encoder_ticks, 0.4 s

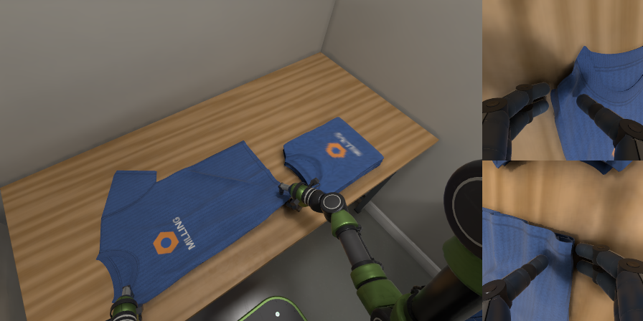R joints 27 -22 99 66 -36 95, 435 -302 851, 43 0 -90, -87 -24 -42, 32, tips 0 -26 146, 12 24 146, -12 24 147. L joints 29 -22 101 56 -42 103, 416 309 849, 34 0 -94, 91 -26 33, 32, tips 0 25 146, 12 -24 147, -12 -24 147. Torso joints 757. Base. Camera 161 123 1769, 46 -34 -82, -57 -82 3
2350,1798,3173,2795,1634,3134,32,0,-26,146,12,24,146,-12,24,147,2376,1796,3201,2686,1568,3220,32,0,25,146,12,-24,147,-12,-24,147,757,0,0,2048

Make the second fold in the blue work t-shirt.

2352,1794,3194,2726,1612,3199,43,0,-31,146,12,29,147,-12,30,147,2370,1800,3217,2620,1542,3289,42,0,30,146,12,-29,147,-12,-29,147,757,0,0,2048
